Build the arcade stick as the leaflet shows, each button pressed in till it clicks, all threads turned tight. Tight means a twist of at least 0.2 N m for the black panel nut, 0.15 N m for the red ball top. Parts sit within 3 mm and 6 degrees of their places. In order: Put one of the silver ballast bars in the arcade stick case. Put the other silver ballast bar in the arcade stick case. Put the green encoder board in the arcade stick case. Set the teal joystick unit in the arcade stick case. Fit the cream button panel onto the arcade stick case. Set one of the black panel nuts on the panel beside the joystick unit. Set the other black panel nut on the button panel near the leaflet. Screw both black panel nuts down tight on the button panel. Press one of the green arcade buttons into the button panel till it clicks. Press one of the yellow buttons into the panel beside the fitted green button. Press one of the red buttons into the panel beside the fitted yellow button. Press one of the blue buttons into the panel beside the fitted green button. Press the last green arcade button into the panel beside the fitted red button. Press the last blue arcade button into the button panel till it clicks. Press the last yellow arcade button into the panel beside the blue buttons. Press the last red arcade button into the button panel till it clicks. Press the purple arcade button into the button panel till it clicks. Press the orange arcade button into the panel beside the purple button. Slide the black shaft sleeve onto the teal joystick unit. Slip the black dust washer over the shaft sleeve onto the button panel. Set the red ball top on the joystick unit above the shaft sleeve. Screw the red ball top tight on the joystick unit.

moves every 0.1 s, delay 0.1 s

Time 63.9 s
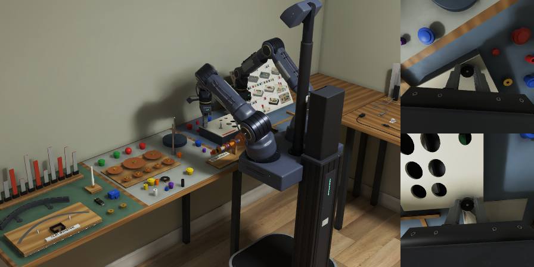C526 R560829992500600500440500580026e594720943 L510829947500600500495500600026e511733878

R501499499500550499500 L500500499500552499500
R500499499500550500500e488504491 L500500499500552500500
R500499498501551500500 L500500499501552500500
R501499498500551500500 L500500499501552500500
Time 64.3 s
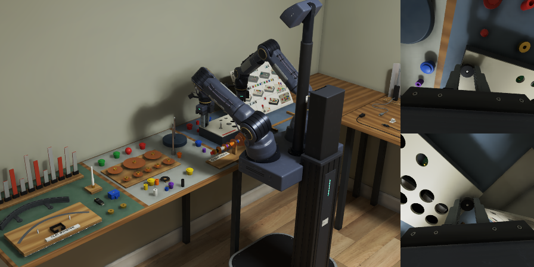C526 R560829993500600500520500598026e587722937 L510829947500600499573500568026e506737875

R501498498500548500510 L500500499501549500510e489513496
R501498498500536499509 L500500499501536500509
R500498498500522499500 L500500499500523500500
R501499500500510500500 L500500499500511500500
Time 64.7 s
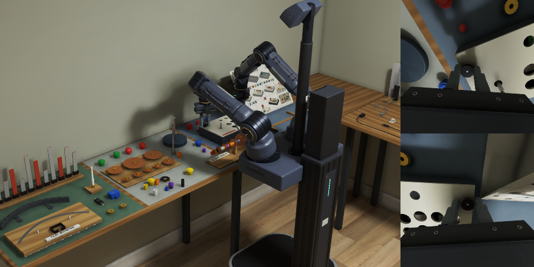C526 R560829992500600500566500575036e583723934 L510829946500600500598500522028e503740874

hold
hold
L501499499
hold
R500499499
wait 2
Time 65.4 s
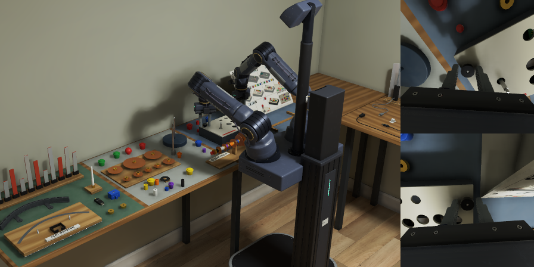C526 R560829992500600499570500571035e583724934 L510829946500600500599500516035e502741874

hold
hold
hold
R502499499
L502499500
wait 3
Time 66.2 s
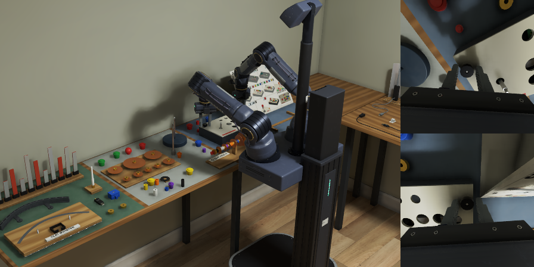C526 R561829992500600499570500571035e583723933 L510829947500600500599500516035e503741874

R500500499500479500500 L500500499500478500500
R500500499500458500500 L500500499500456500500
R501499500500451500500 L501498500500448500500
R501498500500450500500 L501498499500447500500
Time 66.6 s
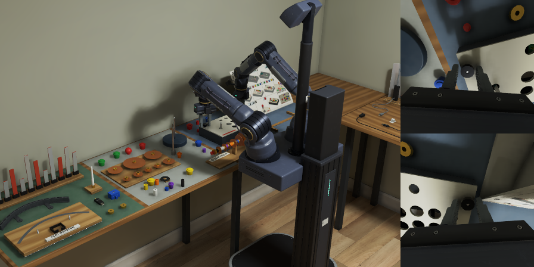C526 R560829992501600499546500589035e585723935 L510830947500600500589500546035e504739875

R501499499500449501500 L500499499500446500500
R501499499500450501500 L500500499500447500500
R501499500500450500500 L501499500500447501500
R500499499500449500500 L501499499500447501500
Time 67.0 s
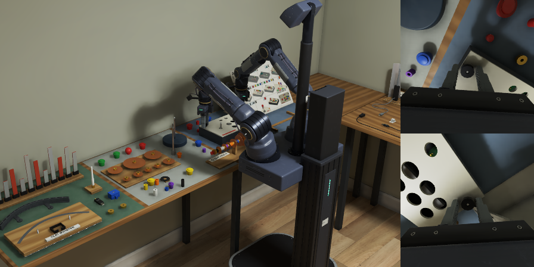C526 R561829992500600500472500596035e591720940 L510830947501600500528500596035e508735876

R500499499500449500500 L501499499500446500500
R501499499500449500500 L500499499500447500500
R501500499500450500500 L500499499500447500500
R501499499500451500500 L501499499499448500500
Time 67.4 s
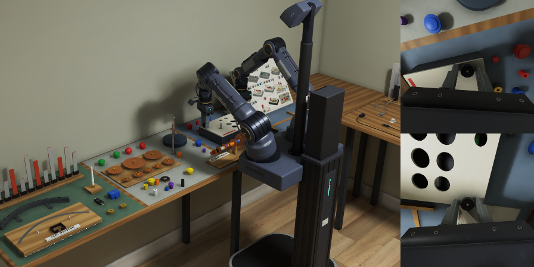C526 R561829992501600500413500549035e597720945 L510830947500600500451500587035e513731879

R500499499499449500500 L501499499499447500500e509497506
R500499499499449500500 L500500499500447500500
R501499499500450500500 L500500499500447500500
R501499499500449500500 L501499499500446500500
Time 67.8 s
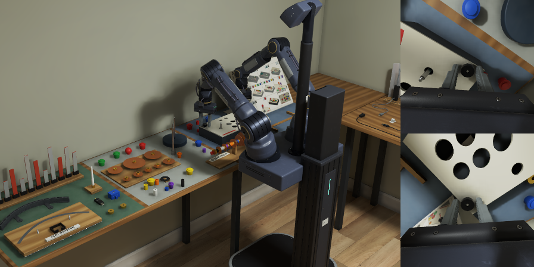C526 R561829992501600499403500477035e603720950 L510830947500600500404500527035e517729881

R501499499500450500500 L501499499500447500500
R500500499500449500500 L500499499500446500500
R500500499500450500500 L500499499499448500500
R500499499500449500500 L500499499500446500500
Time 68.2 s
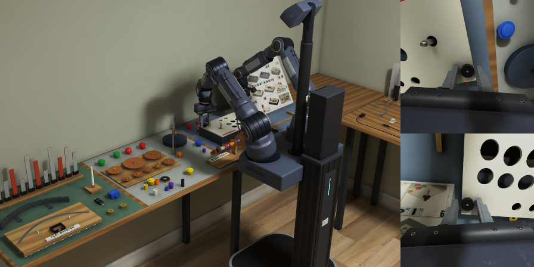C526 R561829992501600500445500416035e608721954 L510829947501600500414501449035e523726883

R500499499500449500500 L501500499500446501500
R501499499500449500500 L500499499500447501500
R501499499499450500500 L501499499500448500500
R500499499499450500500 L500499499500447500500
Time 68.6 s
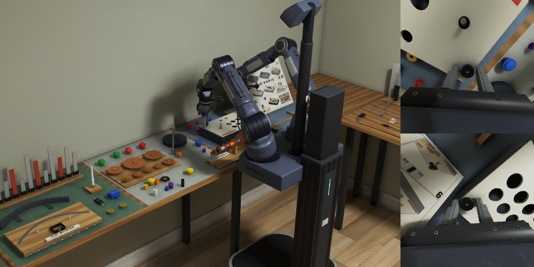C526 R561829992501600500519500402035e613723958 L510830947500600500477500403035e531724887

R500500499500450500500 L500499499500447500500
R500500499500449500500 L500499499500447500500
R500499498500449500500 L501500498500447500500
R500499499500452501484 L501500498500450500485
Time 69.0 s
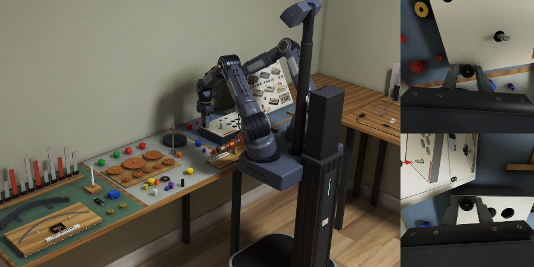C526 R561829992501600500586499449035e618727962 L510829947500600500561500421035e539724890

R500499499500464501500 L500499499500463500500
R501500499500478500500 L500498499500477500500
R501500499500489499500 L500498499500489500500
R501500498500497500500
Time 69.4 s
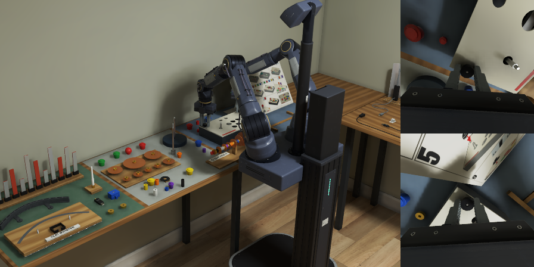C526 R560829993500600500600500492025e620729964 L510829947501600500590499457026e543725892

hold
L500498498500500500493
L500498498500500500504
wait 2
R501500499500521500500 L500498498500523500500
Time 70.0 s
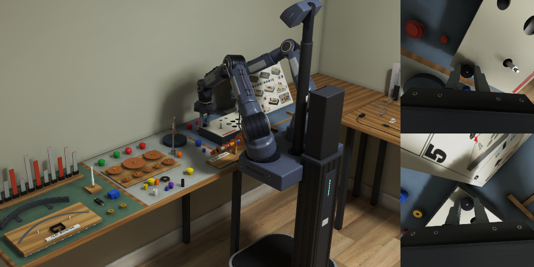C526 R560829993500600500600500495025e621729964 L510829947501600500592499460026e543725892

R501500499500542500500 L501498498500545500500
R501500499500551499500 L500498499500553500500
R501500499500551499500 L500498499500553500500
R501500499500552499500 L500498499501554500500
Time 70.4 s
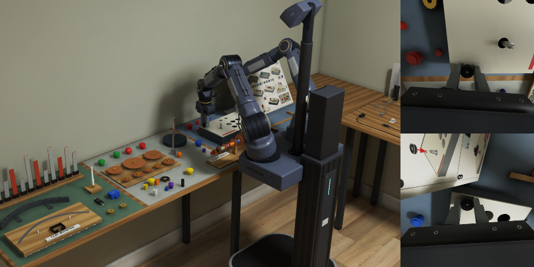C526 R560829993500600500574500433024e617726961 L510829947500600499541499409026e537724889

R501500499500550499500 L500498499501552500500
R501500499500551499500 L500498499500553500500
R501500499500550499500e491497494 L500498499500552500500
R501500499500551499500 L500498500501553499500
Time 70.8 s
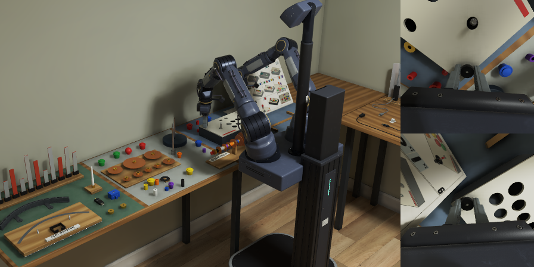C526 R560829993500600500516500401024e614724958 L510829946500600499474499404026e532724887

R501499499500550499500 L500498500500552499500
R501499499500551499500 L500498500501554500500
R501499499500550500500 L500498500501553500500
R501499498500550500500 L500498500501552500500
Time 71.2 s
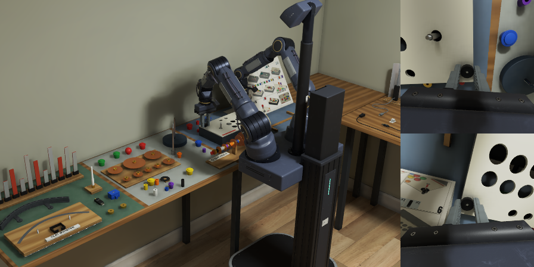C526 R560829993500600500444500417024e609722955 L510830946500600499413500451026e525726884

R501499499500551499500 L501498500501553499500
R501499499500549499500 L501498501501552499500
R501499499500550500500 L501498501501554499500
R501499499500550500500 L501498501501553500500
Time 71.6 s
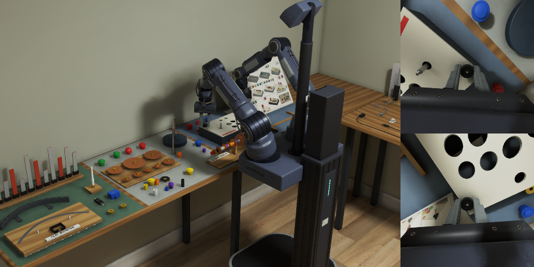C526 R560829993500600500402500478024e604720950 L510830946500600499404500528026e519728881

R501499499500551499500 L501498500501553500500
R501499499500550500500 L502498500500552499500
R501499499500550500500 L502498500500553499500e485512494
R501499499500550499500 L502498500501553499500
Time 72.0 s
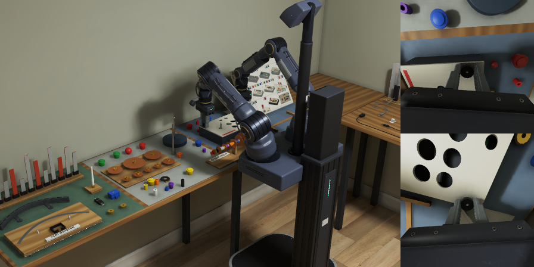C526 R560829993500600500414500552024e598720946 L510830946500600499453501588026e513731879

R501499499500551499500 L502498500501553499500
R501499499500550499500 L502498500500553500500
R501499499500550499500 L502498500500553500500
R501499499500551499500 L502498499501554499500
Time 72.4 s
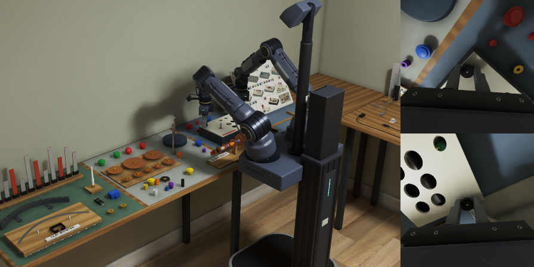C526 R560829993500600500473500596024e592720941 L510830947500600499530501595026e508735877

R501499499500550500500 L502498499501553499500
R501499499501550500500 L502498499500553499500
R501499499500548499511 L502498499500551499510
R501499499500537499500 L502498499500538499509
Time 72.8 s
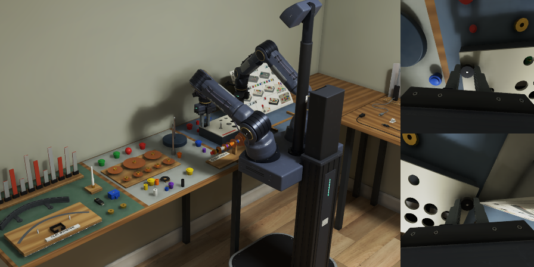C526 R560829993500600500547500588024e586722936 L510830947500600500589500545026e504739875

R501499499501522500500 L501498499500522500500
R501499499501511500500 L501498499500511500500
hold
hold
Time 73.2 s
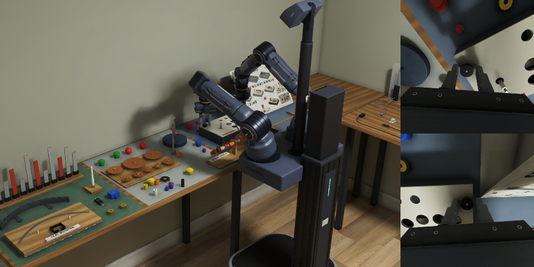C526 R561829992500600500571500571035e583723933 L510829947500600500599500516035e503740875

hold
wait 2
R501499499500479500500 L500499499500478500500
R501499499500458500500 L500499499500456500500
R501499500500450500500 L501499499500448500500e506494503
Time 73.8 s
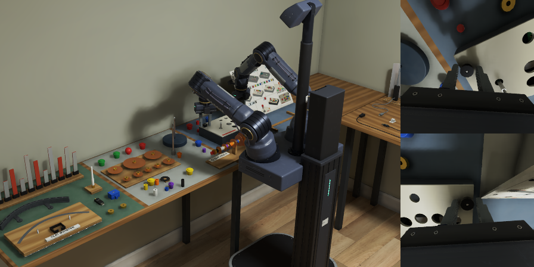C526 R560830992500600500561500579035e584723934 L510829947500600499596500529035e503740875

R501499499499449500500 L501499499500447500500
R500499499499450500500 L501499499500447500500
R501499499500449500500 L501499499500446501500
R501499500500450500500 L501499499500447501500
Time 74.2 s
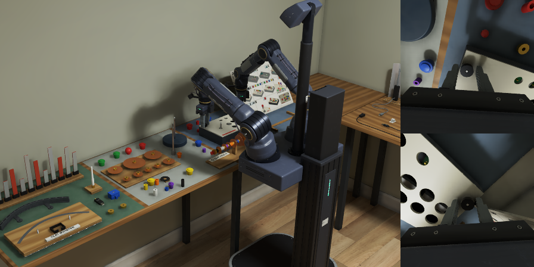C526 R561830992501600500481501598035e591721940 L510829947501600500538500593035e508735876

R501499499500449500500 L500499499500447500500
R500499499500450501500 L500500499500448500500
R500499499500450500500 L500499499500448500500
R501499499500449500500 L501499499499446500500e509496506
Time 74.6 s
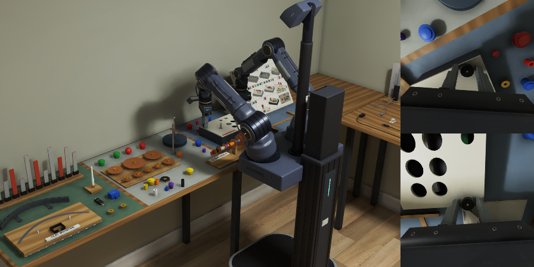C526 R561829992500600500425500566035e596720944 L510829947500600500470500595035e511732878

R501499499499450500500 L501499499499446500500
R500499499499450500500 L501500499500447500500
R500499499500450500500 L500499500500448500500
R501499499500449500500 L500499499500447500500
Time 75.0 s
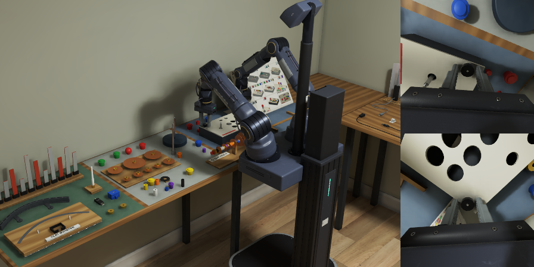C526 R561829992500600500400500496035e602720949 L510829947500600500411501545035e516729880

R501499499500450500500 L500499499500447500500
R500499499500451500500 L501499499500448500500
R500500499500450500500 L501499499500447500500
R500500499500449500500 L500499499499446500500
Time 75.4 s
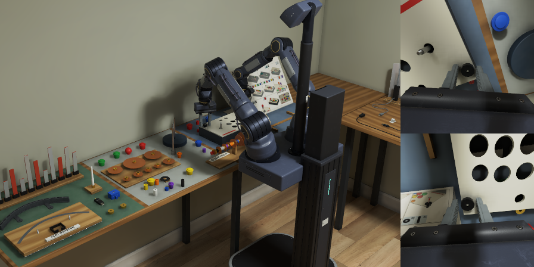C526 R561829992501600500430500428035e607721953 L510829947501600500405501468035e522726882

R501499499500450500500 L500499499499448500500
R501499499500449500500 L501500499500447500500
R501499499500450500500 L501500499500447501500
R500499499500450500500 L500499499500447501500
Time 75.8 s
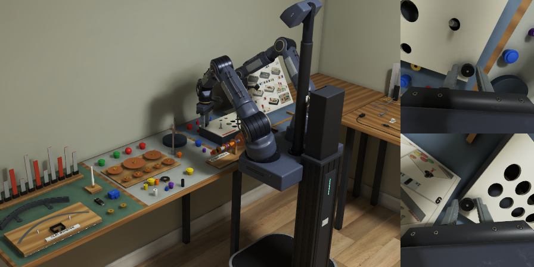C526 R561829993501600500500500400035e612723957 L510829947501600500458500409035e529725886

R500499499499449500500 L500499499500447500500
R500499499499449500500 L500499498500447500500
R500500499500450500500 L500499498500448500500
R500499498500449500500 L501499499500446500500
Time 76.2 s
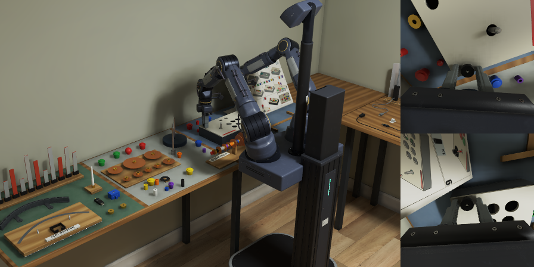C526 R561829993501600499568499427035e617726961 L510829947500600500535500406035e536724889

R500499498500452500484 L500500499500450500484
R500499499500464501500 L500500499500462500500
R500500499500477501500 L500500499500477500500
R500500499500490500500 L500500499500490500500
